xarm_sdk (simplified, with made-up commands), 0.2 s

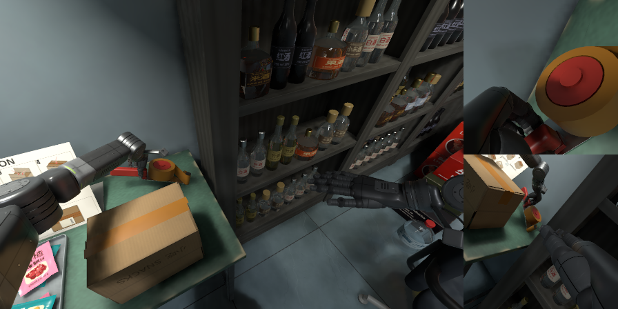R 358 -270 1007, 9 27 -96, 47 84 28, 30, tips 56 104 75, 27 144 97, 4 154 102, -17 145 98, -40 123 85. L 609 396 839, -21 22 -95, -96 -21 16, 16, tips 15 -31 124, 18 -62 125, 5 -61 126, -12 -59 120, -28 -58 109. Base. Head 2 43. Camera 76 3 1466, 72 3 -69, 4 -100 0
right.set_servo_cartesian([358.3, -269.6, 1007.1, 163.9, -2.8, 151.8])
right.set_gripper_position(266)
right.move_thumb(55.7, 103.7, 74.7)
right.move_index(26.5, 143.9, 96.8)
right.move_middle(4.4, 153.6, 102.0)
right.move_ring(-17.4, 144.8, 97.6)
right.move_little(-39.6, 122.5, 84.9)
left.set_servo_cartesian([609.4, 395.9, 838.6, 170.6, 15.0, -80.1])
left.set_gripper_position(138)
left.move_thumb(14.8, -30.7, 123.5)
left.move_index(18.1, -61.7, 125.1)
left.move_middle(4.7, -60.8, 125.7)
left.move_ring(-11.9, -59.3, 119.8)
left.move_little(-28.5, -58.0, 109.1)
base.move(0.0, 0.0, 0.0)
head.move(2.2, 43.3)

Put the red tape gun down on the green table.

right.set_servo_cartesian([358.0, -269.7, 1007.2, 163.9, -2.8, 151.8])
right.set_gripper_position(261)
right.move_index(26.5, 143.8, 96.8)
right.move_middle(4.7, 152.9, 101.9)
right.move_ring(-17.4, 144.9, 97.5)
left.set_servo_cartesian([605.8, 393.6, 823.1, 170.3, 9.9, -72.4])
left.set_gripper_position(6)
left.move_thumb(18.6, -68.5, 104.8)
left.move_index(19.5, -40.2, 116.4)
left.move_middle(4.6, -50.7, 120.9)
left.move_ring(-11.4, -51.6, 116.6)
left.move_little(-27.1, -55.3, 108.3)
base.move(0.2, -0.1, 0.0)
head.move(2.4, 43.4)
